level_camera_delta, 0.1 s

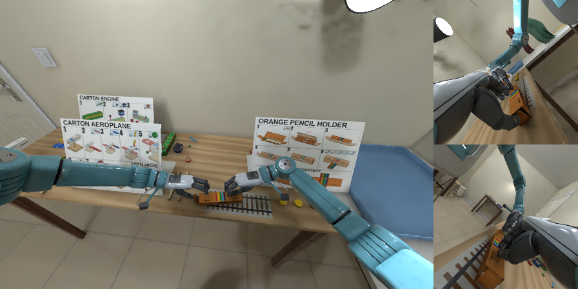R 56 516 300, -49 87 -3, -87 -50 -6, 1, tips 15 39 124, 21 55 125, 4 55 125. L -69 512 294, 52 85 4, -85 52 -5, 50, tips 15 -14 124, 21 -79 125, 4 -79 125. Base. Head 3 41. Camera 570, 0 66 75, 100 0 0

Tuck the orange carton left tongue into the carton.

R500501500500500500504t499496502i500500500m500500500 L509493501500500500499t500500500i500500500m500500500 B500500500
